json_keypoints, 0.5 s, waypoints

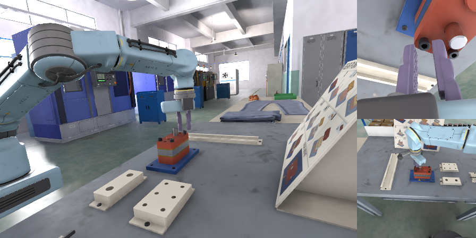R 372 -527 103, 0 0 -100, -61 80 0, 17. Camera -171 -785 237, 87 46 -18, 45 -89 -8
{"arm": {"points": [372.5, -527.4, 222.8, 383.5, -541.8, 102.8, 361.2, -512.6, 102.9]}}

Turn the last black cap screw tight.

{"arm": {"points": [375.4, -519.8, 223.0, 393.6, -518.4, 103.0, 357.0, -521.3, 103.0]}}
